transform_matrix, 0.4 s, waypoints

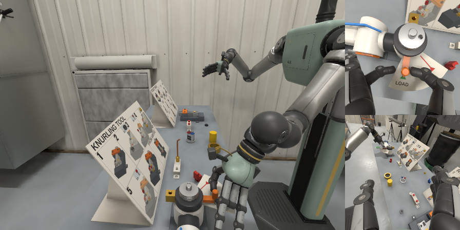R 506 -120 345, 42 83 -37, 91 -37 21, 126, tips 0 -75 145, 23 74 147, 0 74 147, -23 74 147. L 590 576 108, 49 7 -87, 12 -99 -2, 28, tips 0 24 129, 23 -99 132, 0 -21 130, -23 -102 129. Base. Camera 657 925 475, 11 -93 -35, -99 -11 -3
right matrix: -0.036 0.906 0.422 0.506 0.425 -0.368 0.827 -0.120 0.905 0.209 -0.371 0.345; gripper: 0.126; thumb: 0.000 -0.075 0.145; index: 0.023 0.074 0.147; middle: 0.000 0.074 0.147; ring: -0.023 0.074 0.147
left matrix: 0.863 0.117 0.492 0.590 0.092 -0.993 0.073 0.576 0.497 -0.018 -0.867 0.108; gripper: 0.028; thumb: 0.000 0.024 0.129; index: 0.023 -0.099 0.132; middle: 0.000 -0.021 0.130; ring: -0.023 -0.102 0.129
base: 0.000 0.000 0.000

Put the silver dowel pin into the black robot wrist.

right matrix: -0.038 0.906 0.422 0.506 0.425 -0.367 0.828 -0.120 0.905 0.210 -0.371 0.345
left matrix: 0.863 0.116 0.492 0.587 0.092 -0.993 0.073 0.575 0.497 -0.017 -0.867 0.112; gripper: 0.027; index: 0.023 -0.103 0.129; middle: 0.000 -0.020 0.130; ring: -0.023 -0.102 0.130
